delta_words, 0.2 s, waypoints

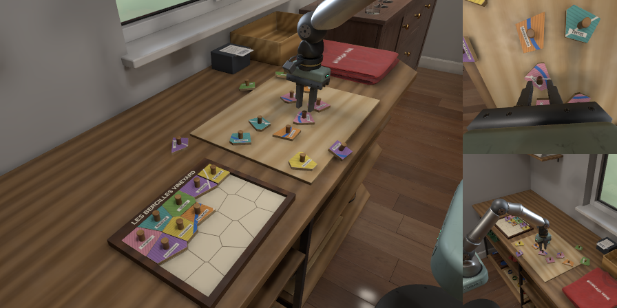R 195 496 895, 0 100 0, -75 0 66, 29. Camera 555, -3 60 80, 100 4 0

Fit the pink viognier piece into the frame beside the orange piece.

R down 2 near 1 tipaway 0
